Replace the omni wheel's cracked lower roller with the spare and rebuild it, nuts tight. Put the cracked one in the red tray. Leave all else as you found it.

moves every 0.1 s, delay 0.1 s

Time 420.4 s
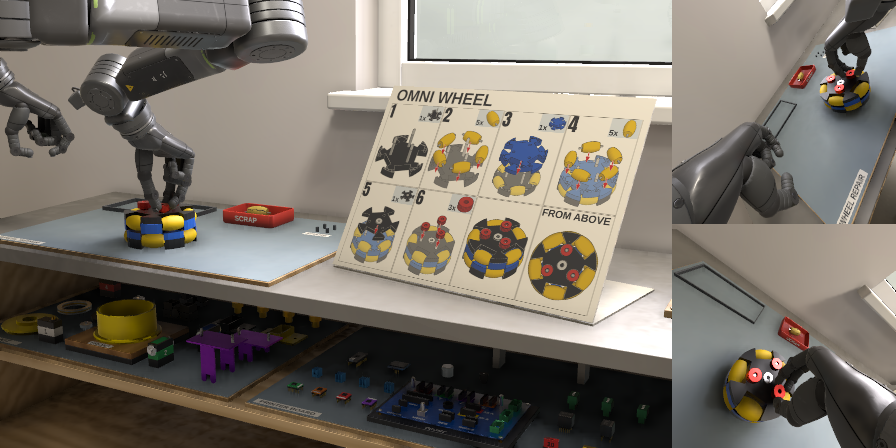C513 R428572601499600500568500573013t513532624i524561625m506559624r491540558l479540553e475501542 L371559629500600500415500448014t517473606i517433608m506456574r490460566l479461560e272525620

R499499500499556499500t505513497r499501499l500501498e465487543
R499499500499557499500e466474538
R500499501500557499500e466471532
R500498501500558499500t506512496i498493498r500502499e473483523
R501498501500558500500
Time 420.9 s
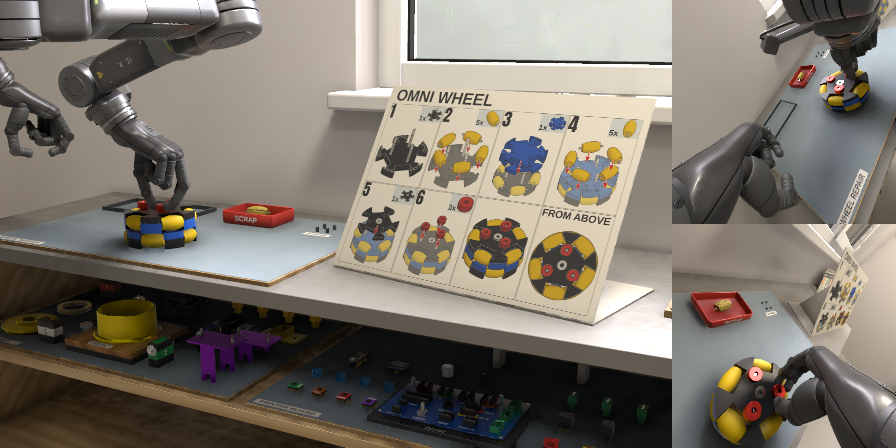C513 R427572601500600500598500479012t513532624i524561625m506559624r490542557l478541551e458495562 L370559630500600500415500448014t517473606i517433608m506456574r490460566l479461560e272525620

R501499500500557501500e492511506
R502499500500556500500e495504503
R501498500500556500500
R501498500500558500500
R502499499500558501500
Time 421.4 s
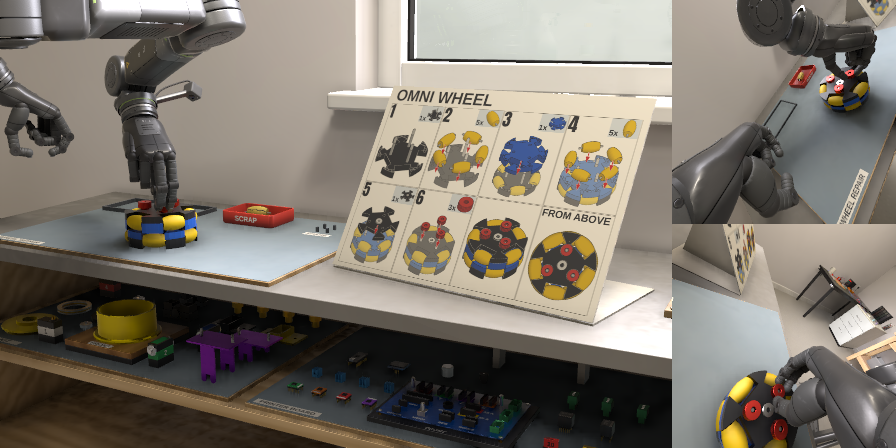C513 R427572602501600500533500406013t514532624i523562625m506559624r490543556l478541551e454497565 L370559630500600500415500448014t517473606i517433608m506456574r490460566l479461560e272525620

R502499499500557501500e520506483
R502499498501558500500
R502498498501557500500
R502499498500557501500e532508464
R502499498500557501500
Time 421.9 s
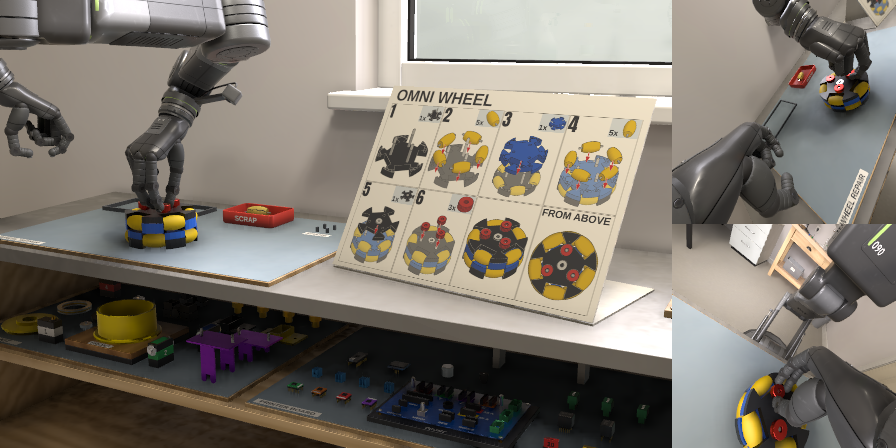C513 R428572602501600500435501424013t514532624i523562625m506559624r490543556l478541551e465501555 L370559630500600499415500448014t517473606i517433608m506456574r490460566l479461560e272525620

R501499498500557501500
R501498497501556500500
R500498497501553501500
R499498498501548501500
R499498499501539501500
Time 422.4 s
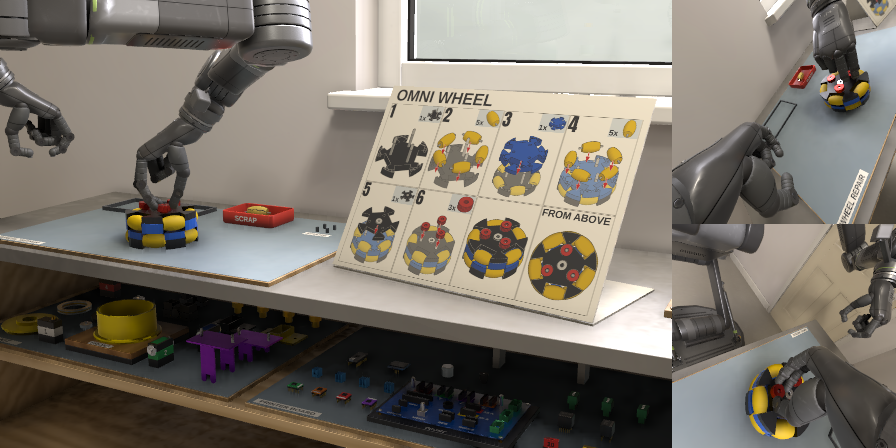C513 R428572602501600500401501513013t514532624i523562625m506559624r490543556l478541551e480501534 L371559629500600500415500448014t517473606i517433608m506456574r490460566l479461560e272525620

R498498499501529501500
R498498499500516501500
R499498499500506501500
Rt503510498
Rt502507498i499493498m500498499
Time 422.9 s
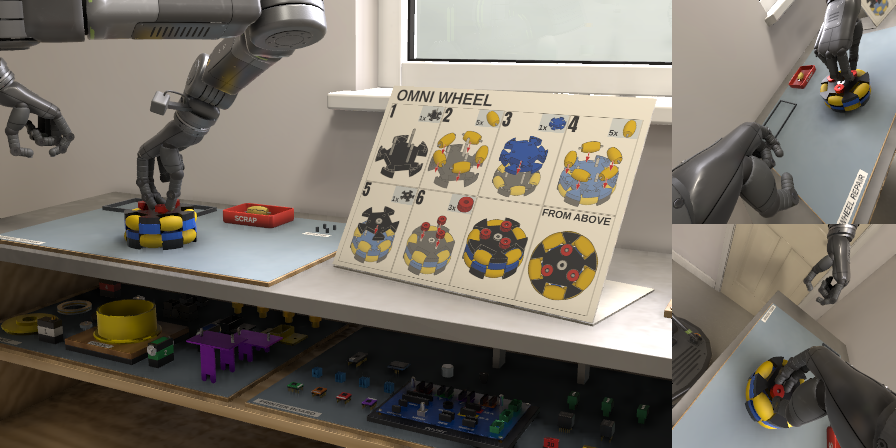C513 R428572601500600500416500554013t515532624i523562625m506558624r490543556l478541551e483496527 L371559629500600500415500448014t517473606i517433608m506456574r490460566l479461560e272525620

Rt502506499i499495499m500499500
Rt501502500i500498500
R500499500500499499500t500500499i500501500m500501500
R500498500500498499500t500499500i500501500m500502500
R500498500500497500500t500499500i500502500
R500498499500496500500t500498500i500502500m500503500
R499498498500493500500t500495499i500506499m500507500r500499501l500499501
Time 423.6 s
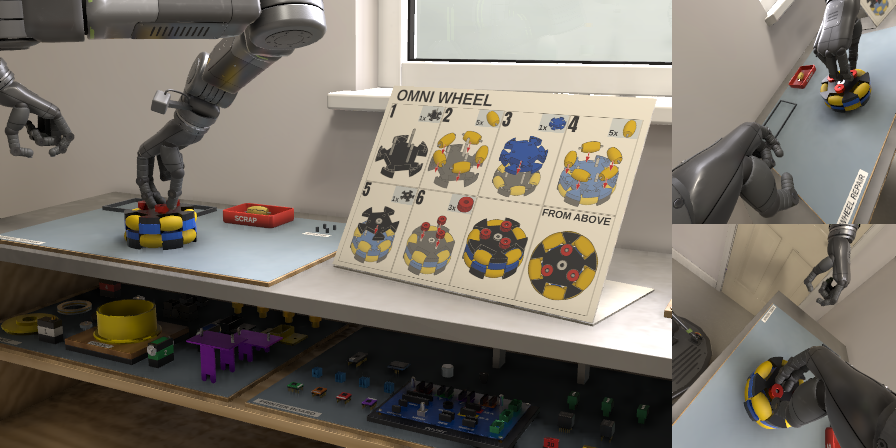C513 R428572602500600500415500552017t515530624i524564626m506560624r490543556l478541551e483496527 L370559629500600500415500448014t517473606i517433608m506456574r490460566l479461560e272525620

R500497499501485500500t500495500m500508501r500499502l501497503
R500498499500477500500i500504500r500498506l500498505
R500498500500468500500m501504501r500499504
R500498500500459500500t500499500r500499507l500500502
R500498500500451500500l500501503
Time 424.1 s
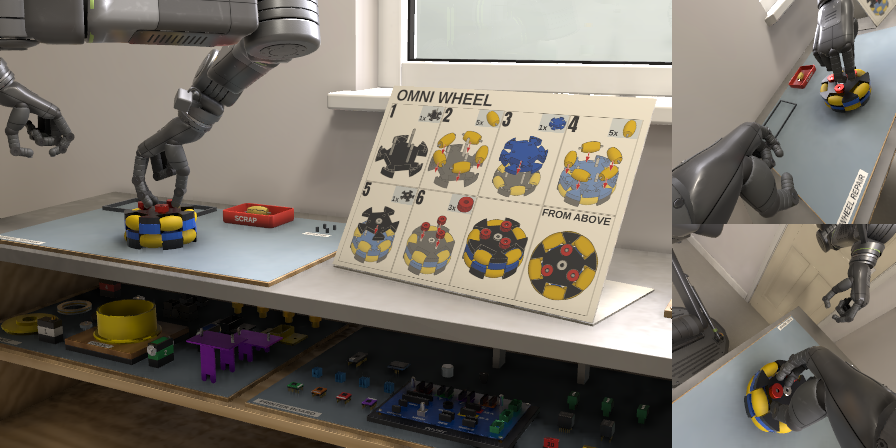C513 R428571602500600500402500521030t515524624i524570625m506569625r490541561l478539555e481500532 L371559629500600500415500448014t517473606i517433608m506456574r490460566l479461560e272525620

R499498500500446500500r500499503
R499498499500444499500r500500501l500500503
R499499499500443499500e468496542
R500499500500444499500l501500501
R500499500500443499500l501500501
